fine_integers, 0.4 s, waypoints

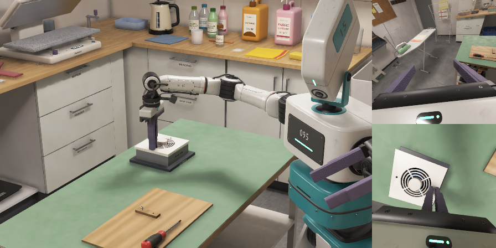R 433 -614 81, 0 0 -100, 65 76 0, 8. L 402 492 426, 85 -26 -46, -34 -94 -9, 128. Base. Camera 1040 1417 993, -32 -88 -36, -94 35 -1
43307,-61437,8095,10866,29454,-26,761,40221,49182,42550,25510,-5186,15668,12800,0,0,0

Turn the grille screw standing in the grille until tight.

43314,-61426,8097,23081,21298,-45,0,40219,49184,42548,25511,-5186,15667,12800,-23,10,-1
